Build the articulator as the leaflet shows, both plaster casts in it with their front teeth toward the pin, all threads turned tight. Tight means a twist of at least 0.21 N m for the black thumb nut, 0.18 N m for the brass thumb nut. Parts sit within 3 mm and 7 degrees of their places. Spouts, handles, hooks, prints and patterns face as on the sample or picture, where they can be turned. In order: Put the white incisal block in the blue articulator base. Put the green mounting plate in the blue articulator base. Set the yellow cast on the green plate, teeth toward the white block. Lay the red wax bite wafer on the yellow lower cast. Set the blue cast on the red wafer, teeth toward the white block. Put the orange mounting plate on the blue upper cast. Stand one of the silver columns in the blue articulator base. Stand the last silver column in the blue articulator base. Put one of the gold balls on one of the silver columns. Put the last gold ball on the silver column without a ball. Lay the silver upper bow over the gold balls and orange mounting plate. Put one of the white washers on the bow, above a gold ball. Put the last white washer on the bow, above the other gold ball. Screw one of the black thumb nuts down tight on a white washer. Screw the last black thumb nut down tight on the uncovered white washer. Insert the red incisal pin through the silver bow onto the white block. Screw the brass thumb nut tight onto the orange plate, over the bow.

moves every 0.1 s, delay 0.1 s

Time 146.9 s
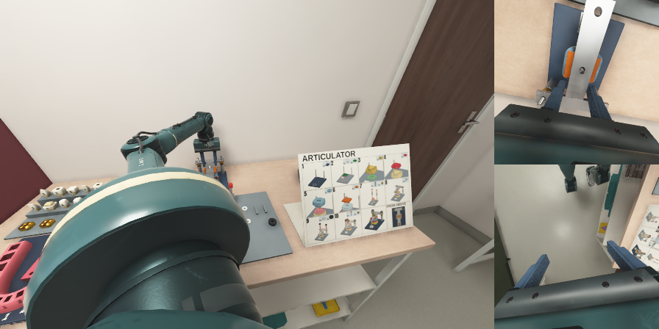C533 R597539240500600501450499587110e593498166 L455607415499600500402499481042e433553344 E560532

hold
hold
L500493500
L501485498
L508475491
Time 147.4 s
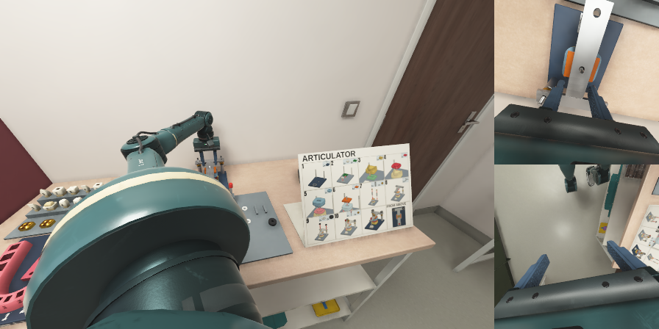C533 R597539240500600501450499587110e593498166 L455606415499600500402499481045e433553343 E560532

L515469482500499500490
L524472471500497500500e490508492
L530480463e489508491
L533490458499497500500
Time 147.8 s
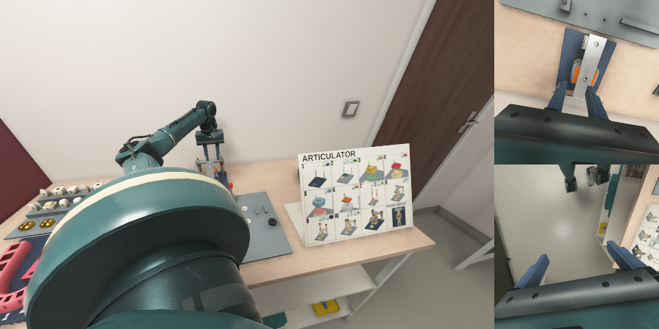C533 R597539240500600501450499587110e593498166 L463594406499600500402499478035e430556341 E560532

L535496458499496500500
L536502458499496500500
L535507457499497500500
L535513458499497499500
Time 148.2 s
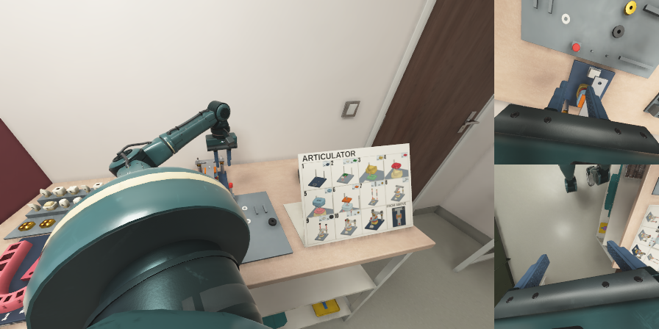C533 R597539240500600501450499587110e593498166 L477593389499600501404499473035e427560338 E560532

L534519459499497499500e498502498
L532526462
L529533465499498500500
L524540472
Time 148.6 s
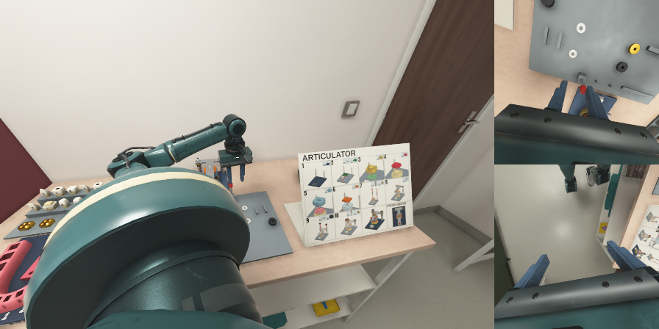C533 R597539240500600501450499587110e593498166 L490601373499600500405499470035e426561337 E560532

L518544479499498499500
L510540488
L504530495
L501518499500500500500
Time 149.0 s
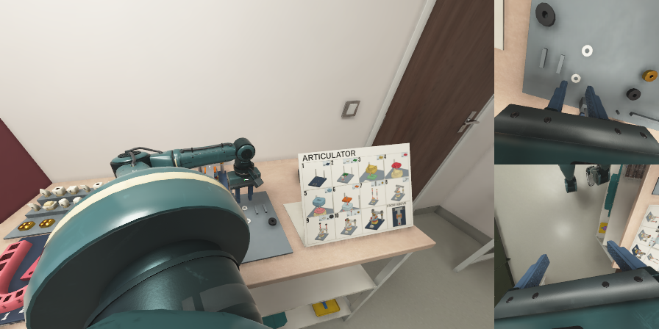C533 R597539240500600501450499587110e593498166 L497617365499600500405499468035e427561337 E560532

L500509500e501505499
hold
hold
hold
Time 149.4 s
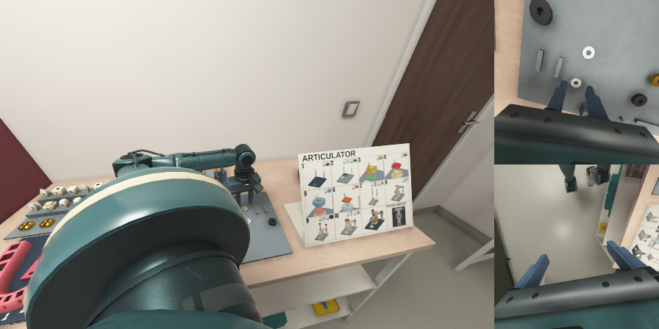C533 R597539240500600501450499587110e593498166 L497621365499600500405499468035e427562337 E560532

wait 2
L500505500
L501509500
L501513501
L500513501
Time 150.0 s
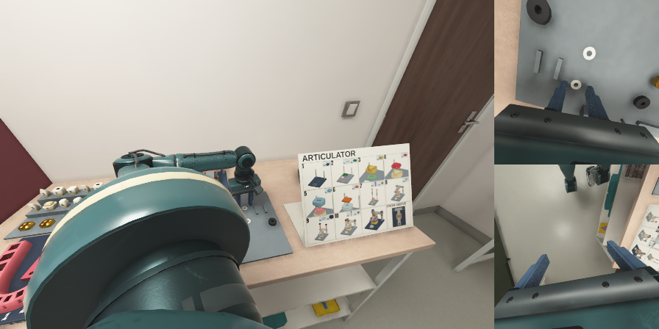C533 R597539240500600501450499587110e593498166 L497624365499600500405499468035e427562337 E560532

L500509500
L500505500
hold
hold
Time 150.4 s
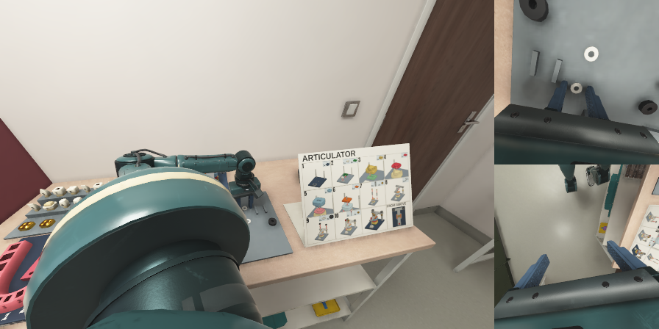C533 R597539240500600501450499587110e593498166 L497627365499600500405499468035e428562338 E560532

L500499500500500500480
hold
hold
hold
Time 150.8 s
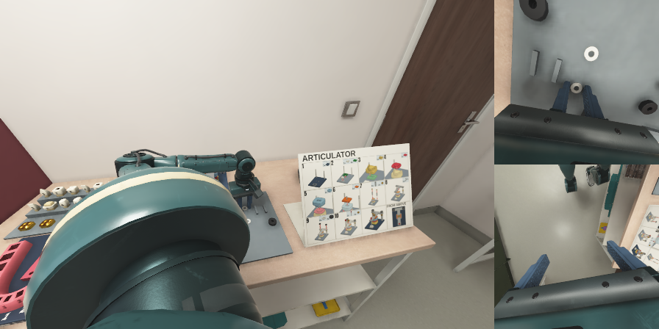C533 R597539240500600501450499587110e593498166 L497627365499600500405499468021e428562338 E560532

hold
hold
L500500500500500500495
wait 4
L500494501
L500487503
L500478513
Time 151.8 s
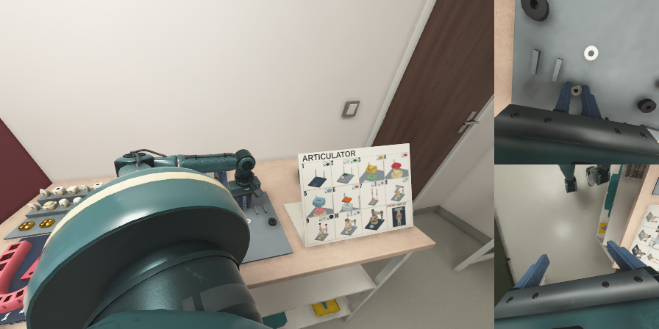C533 R597539240500600501450499587110e593498166 L497625365499600500405499468019e428562338 E560532

L498472525500501500500
L496469536500502500500
L493471542500503500500
L491473544500503500500
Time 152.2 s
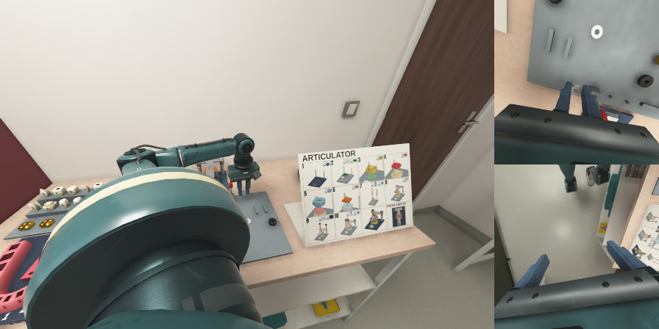C533 R597539240500600501450499587110e593498166 L496614377499600500405499470019e430560340 E560532

L489474545500503500500
L485477544
L482478544501502500500
L479480543501503500500
